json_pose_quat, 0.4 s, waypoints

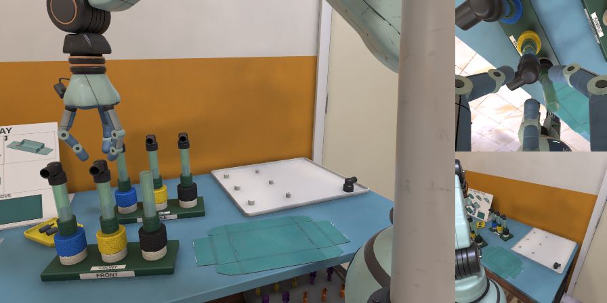R 433 382 259, 4 2 -100, 2 -100 -2, 44, tips 0 -29 146, 26 15 146, -26 15 147. Base. Camera -154 449 406, 82 -50 -28, -53 -85 -3
{"arm": {"position": [0.433, 0.382, 0.259], "rotation": [0.008, -1.000, -0.010, -0.018], "gripper": 0.044, "thumb": [0.000, -0.029, 0.146], "index": [0.026, 0.015, 0.146], "middle": [-0.026, 0.015, 0.147]}, "base": [0.000, 0.000, 0.000]}

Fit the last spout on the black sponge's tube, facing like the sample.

{"arm": {"position": [0.420, 0.239, 0.282], "rotation": [0.007, -0.977, -0.214, -0.015], "middle": [-0.026, 0.015, 0.146]}}
